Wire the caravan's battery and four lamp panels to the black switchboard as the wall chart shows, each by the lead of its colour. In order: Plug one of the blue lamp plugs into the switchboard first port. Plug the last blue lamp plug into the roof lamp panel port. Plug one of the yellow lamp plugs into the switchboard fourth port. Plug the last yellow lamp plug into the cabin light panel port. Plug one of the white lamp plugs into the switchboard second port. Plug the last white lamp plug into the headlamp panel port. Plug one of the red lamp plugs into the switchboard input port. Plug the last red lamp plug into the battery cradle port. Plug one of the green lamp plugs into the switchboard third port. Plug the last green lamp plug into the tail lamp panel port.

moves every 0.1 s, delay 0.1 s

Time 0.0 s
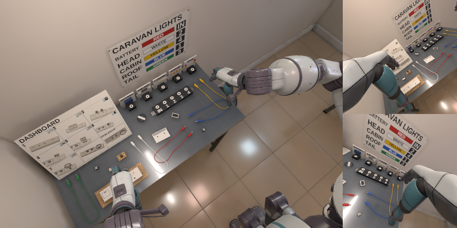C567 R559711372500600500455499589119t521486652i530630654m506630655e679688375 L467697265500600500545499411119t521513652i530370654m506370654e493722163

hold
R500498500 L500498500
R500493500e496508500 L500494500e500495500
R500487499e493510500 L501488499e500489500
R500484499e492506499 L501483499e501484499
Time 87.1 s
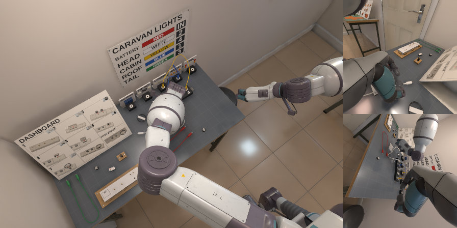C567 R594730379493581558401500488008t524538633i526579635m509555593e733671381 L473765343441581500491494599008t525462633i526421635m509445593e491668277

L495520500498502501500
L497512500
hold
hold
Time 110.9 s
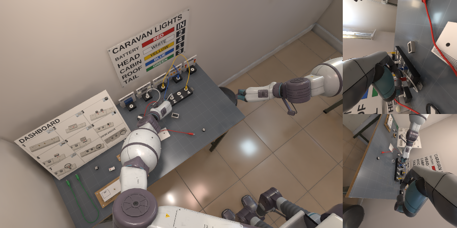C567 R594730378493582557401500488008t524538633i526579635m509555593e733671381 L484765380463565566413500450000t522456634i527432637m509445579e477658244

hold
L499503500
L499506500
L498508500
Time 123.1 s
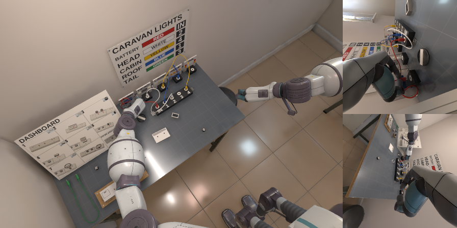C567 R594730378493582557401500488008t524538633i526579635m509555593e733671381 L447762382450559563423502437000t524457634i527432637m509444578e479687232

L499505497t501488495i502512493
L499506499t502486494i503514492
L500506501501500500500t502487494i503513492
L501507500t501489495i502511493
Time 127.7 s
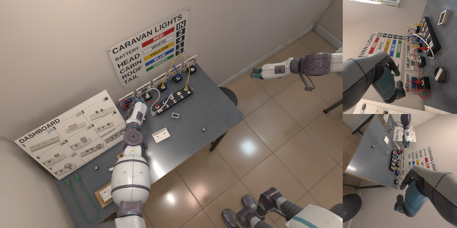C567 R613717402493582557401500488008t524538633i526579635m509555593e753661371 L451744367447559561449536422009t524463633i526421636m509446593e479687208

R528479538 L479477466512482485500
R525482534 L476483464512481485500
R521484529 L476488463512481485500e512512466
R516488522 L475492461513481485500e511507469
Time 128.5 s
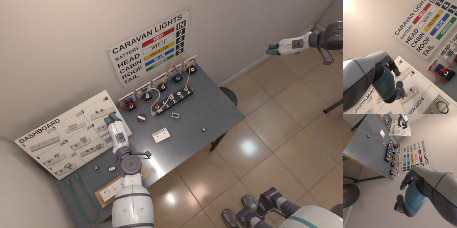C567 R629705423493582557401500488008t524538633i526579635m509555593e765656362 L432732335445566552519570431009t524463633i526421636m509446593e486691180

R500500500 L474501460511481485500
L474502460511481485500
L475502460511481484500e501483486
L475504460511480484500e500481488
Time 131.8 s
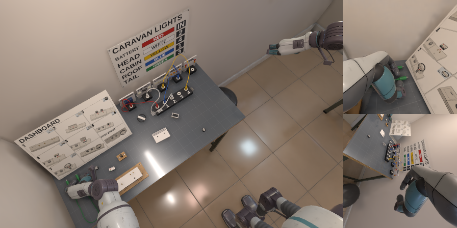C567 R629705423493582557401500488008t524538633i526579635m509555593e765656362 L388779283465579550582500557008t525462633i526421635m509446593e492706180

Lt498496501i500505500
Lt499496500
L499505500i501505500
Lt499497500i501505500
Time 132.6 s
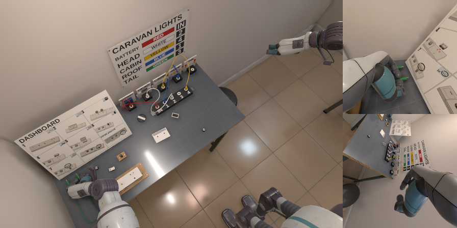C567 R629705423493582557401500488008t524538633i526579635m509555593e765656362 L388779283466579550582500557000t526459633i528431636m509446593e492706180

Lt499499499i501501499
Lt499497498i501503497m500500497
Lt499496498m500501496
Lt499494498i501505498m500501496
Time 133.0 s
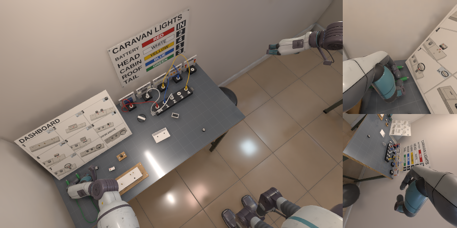C567 R629705423493582557401500488008t524538633i526579635m509555593e765656362 L388779283465579550582500557000t526459633i528433635m509446592e492706180

Lm500500496
Lt499493498m500500496
Lt499492498i500506497m500500496
Lm500500496
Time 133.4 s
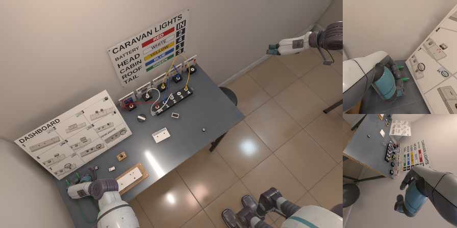C567 R629705423493582557401500488008t524538633i526579635m509555593e765656362 L388779283465579550582500557000t526459633i528434635m509446587e492706180

L499503499t500491497i501507497m500500496
L499493499499501500500i502507496m500500497
L499480499t500490496i502508496m500499497e495484493
L499462499497503502500t500489495i501509495e492474490
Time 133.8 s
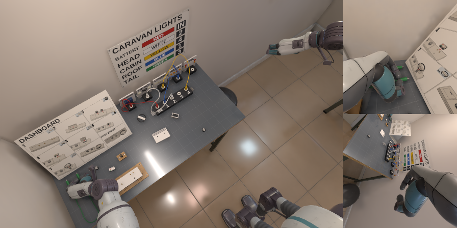C567 R629705423493582557401500488008t524538633i526579635m509555593e765656362 L388778283466580550582500557000t525458633i528433636m509446582e491705180

L500450498495506503500t501490496i501508495m500499498e492467486
L500442497494507504500t501491496i501507496m500499499e492462485
L500439496493508504500i502508495m500499499e493459484
L499438496493508504500t501490495i501509494e495458484
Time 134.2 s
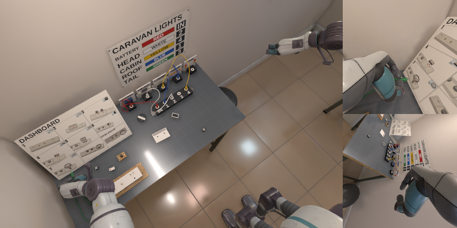C567 R629705423493582557401500488008t524538633i526579635m509555593e765656362 L388759282465581547586507551000t525458634i528433636m509445579e488692174

L499438496493508503500e496458486
L499438496493508503500i502509495
L499439495493508504500
R500500500 L500438495493508504500t501491496i501508496
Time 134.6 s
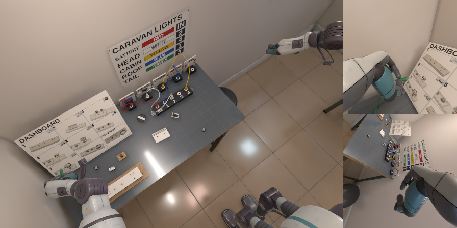C567 R629705423493582557401500488008t524538633i526579635m509555593e765656362 L387732280466584543590517539000t525458634i527433636m509444579e486674168

L500438496493508504500t501494497i501505497
L502438497493508504500
L505439499493508504500t501495498
L509439501493508504500i501504498
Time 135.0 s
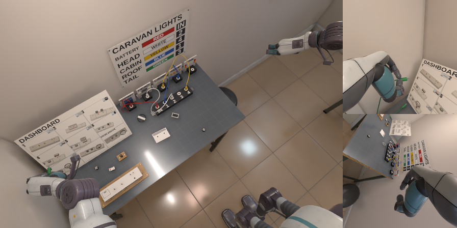C567 R629705423493582557401500488008t524538633i526579635m509555593e765656362 L387706278465586538593527526000t525458634i528433636m509444579e487660163

L515441505493508503500
L523444509492508504500
L529447513493508504500
L535454516493508504500t501494497i501505497
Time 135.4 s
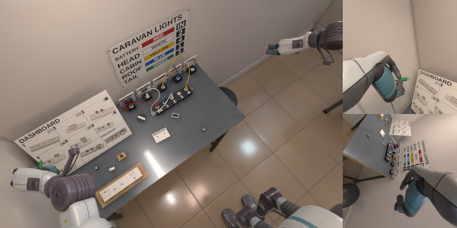C567 R629705423493582557401500488008t524538633i526579635m509555593e765656362 L394680280463587532593535512000t525458634i528433636m509444579e489652160

L540459519493508504500t501493497i501506497
L544465522493508504500t501492496
L546469525493508503500t501491496i501507496e488536525
L548475527492508503500i501508495
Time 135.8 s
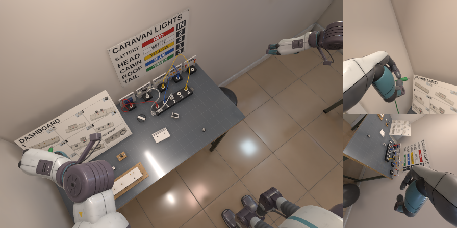C567 R629705423493582557401500488008t524538633i526579635m509555593e764656362 L411662287461588528591541497000t525458634i528433636m509444579e487657163

L551478528492508504500t502490495i502509495
L552483529493508504500i502509495
L553486530493507504500
L554489530492507503500e488518548
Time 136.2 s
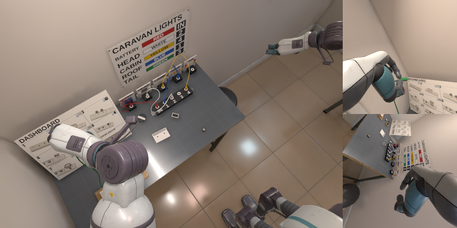C567 R628705423493582557401500488008t524538633i526579635m509555593e764657362 L432652298459588523587546481000t525458634i528433636m509444579e482670178

L554491531492508503500
L554493532493508504500
L555495532493508504500
L555496532493508503500e495504556
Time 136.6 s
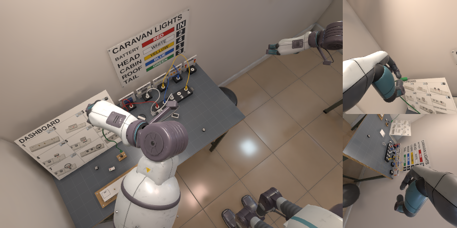C567 R629705423493582557401500488008t524538633i526579635m509555593e764656362 L455647310455588519581548466000t525458634i528433636m509444579e478677198

L555498532492508503500e496500556
L555500533492508504500e499499558
L553501533493508504500e500490552
L549500531494507503500e498470536
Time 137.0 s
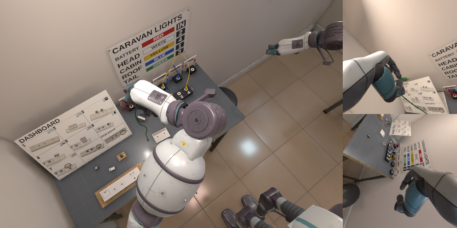C567 R629705423493582557401500488008t524538633i526579635m509555593e764657362 L478646323452586515573549452000t525458634i528433636m509444579e476678221

L544502528494506503500e497456524
L544504528494507503500e499450522
L548508531493508502500e502453529
L549510535493508502500e506456536
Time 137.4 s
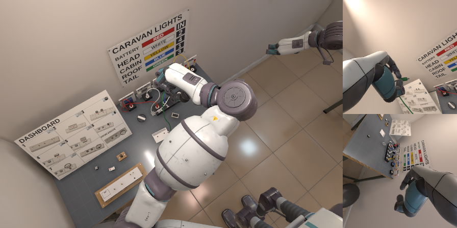C567 R628705423493582557401500488008t524538633i526579635m509555593e764656362 L498647335448584511565548441000t525458634i528433636m509444579e476662235

L549513538493509503500e510464541
L548517538493509503500e513475545
L546521537493509503500e516478545
L542524538493508503500e518470541
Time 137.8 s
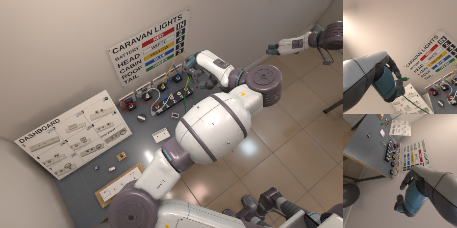C567 R629705423493582557401500488008t524538633i526579635m509555593e764656362 L519653350444582508554544428000t525458634i528433636m509444579e480646253

L539527538494508503500e521457535
L535534538494509503500e523459532
L531538537493509503500e522478534
L525543536493509503500e518504535
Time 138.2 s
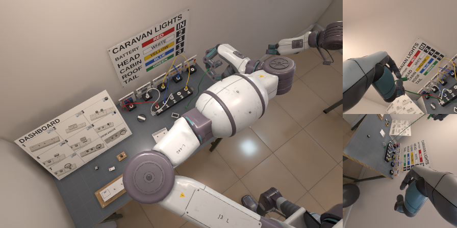C567 R628705423493582557401500488008t524538633i526579635m509555593e764656362 L536665366440579506543539419000t525458634i528433636m509444579e489630269

L519547536493509503500e516516533
L514549536494509503500e514520529
L512550534494508503500e513521526
L509554531493508503500e511526523
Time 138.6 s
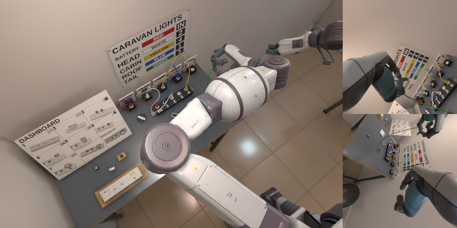C567 R628705423493581558401500488008t524538633i526579635m509555593e764656362 L545684381436576505530532410000t525458634i528433636m509444579e498634284

L505553531494509504500e510524519
L498557528494509504500e506531514
L490556525494509503500e502533507
L479556519493509503500e496530498
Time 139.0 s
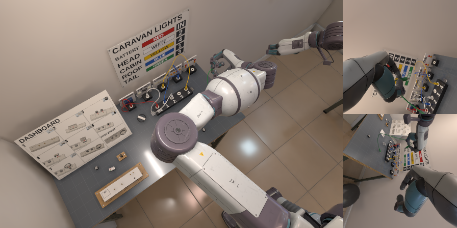C567 R629705423493582557401500488008t524538633i526579635m509555593e764657362 L547706394431572505518523404000t525458634i528433636m509444579e503644294

L470552512493509503500e491523490
L462550505494509503500e487519485
L457546500494509504500e484515480
L455545497493509504500e484515479
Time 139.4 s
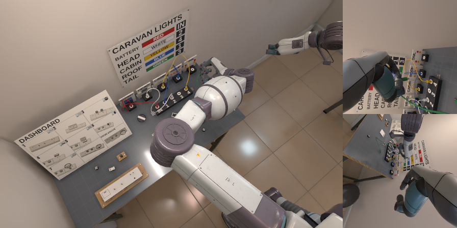C567 R628705423493582557401500488008t524538633i526579635m509555593e764656362 L536728400428569505505513401000t525458634i528433636m509444579e501654292

L456544497494509503500e486514480
L466538497495507502500e490513486
L483520498
hold
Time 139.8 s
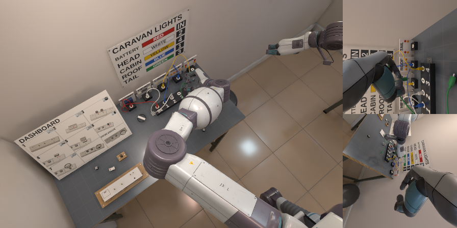C567 R628705423493582557401500488008t524538633i526579635m509555593e765656362 L519746399425565507494504400000t525458634i528433636m509444579e496660286

L500499500t503491496i501507496
Lt501494497i500505497
Lt501495498
L496508500499501500500i501504498
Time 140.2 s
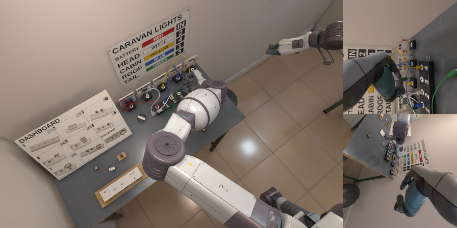C567 R629705423493582557401500488008t524538633i526579635m509555593e765657362 L518747399425566508493504400000t526458634i528433636m509444579e495660285

L490524500497503501500
L487533500497503502500e502514501
L490530501i501505497e503513502
L495517502500501501500t501494497i501506497
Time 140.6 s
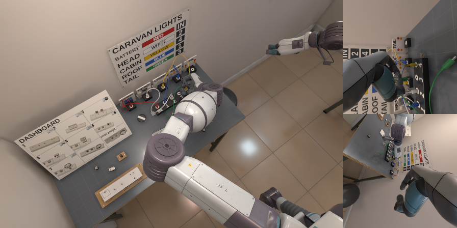C567 R629705423493582557401500488008t524538633i526579635m509555593e765656362 L515756399424565508490500401000t526458634i528433636m509444579e496664285

L499510499i500505497
Lt499495498i501506497
Li501506497
hold
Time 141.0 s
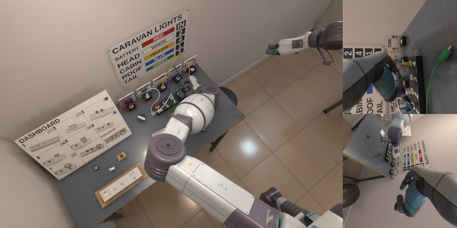C567 R629705423493582557401500488008t524538633i526579635m509555593e765656362 L513761400424564508489500401000t526458634i527433636m509444579e496667285

hold
hold
hold
hold
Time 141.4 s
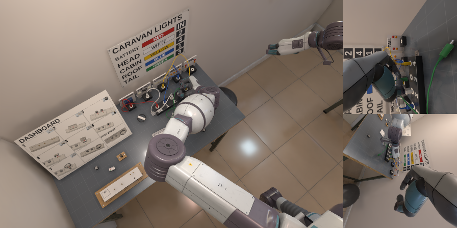C567 R628705423493582557401500488008t524538633i526579635m509555593e764656362 L513761400424564509489500401000t525458634i528433637m509444579e496667285

hold
hold
hold
hold
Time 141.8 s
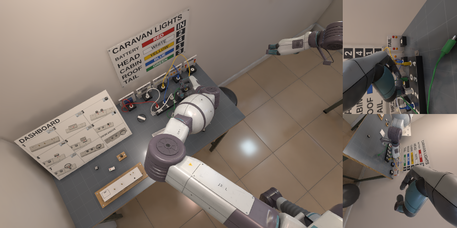C567 R629705423493582557401500488008t524538633i526579635m509555593e764656362 L513761400424564509489500401000t525458634i528433637m509444579e496667285

hold
hold
hold
hold
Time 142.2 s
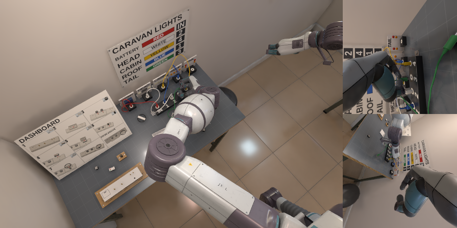C567 R629705423493582557401500488008t524538633i526579635m509555593e765656362 L513761400424564509489500401000t525458634i528433637m509444579e496667285

hold
hold
hold
hold
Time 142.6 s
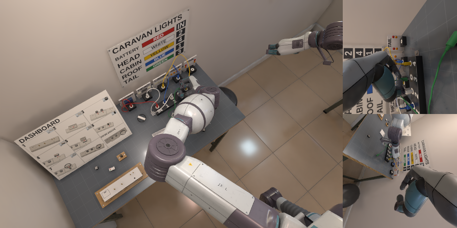C567 R629705423493582557401500488008t524538633i526579635m509555593e765656362 L513761400424564509489500401000t525458634i528433637m509444579e496667285

hold
hold
L500501503502500500500t500493497i501507496m500500501
L500502505504500500500t500490496i502509495
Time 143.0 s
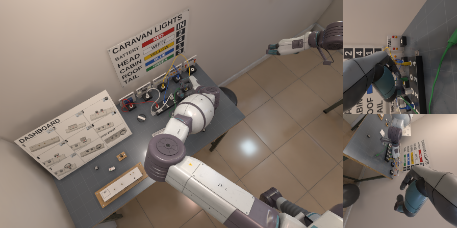C567 R629705423493582557401500488008t524538633i526579635m509555593e765656362 L513761400424564509489500401000t525458634i528433637m509444579e496667285

L500502504t500489495i502510494
Li502511494
Lm500500499
hold
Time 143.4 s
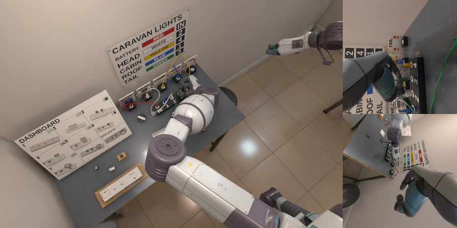C567 R628705423493582557401500488008t524538633i526579635m509555593e764656362 L513761401424564511489503401000t525457634i528433637m509444580e497668285

hold
hold
hold
hold
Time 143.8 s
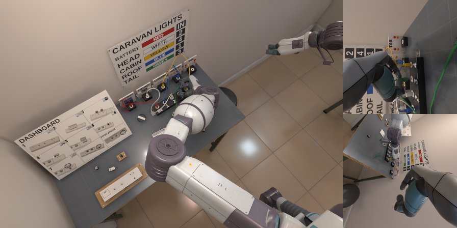C567 R629705423493582557401500488008t524538633i526579635m509555593e765656362 L513761401424564511489504401000t525457634i528433637m509444579e497668285

hold
hold
hold
hold
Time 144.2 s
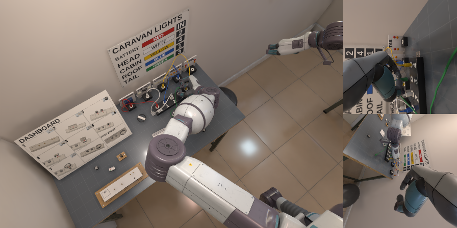C567 R629705423493582557401500488008t524538633i526579635m509555593e765656362 L513761401424564511489503401000t525457634i528433637m509444579e497668285

hold
hold
hold
hold
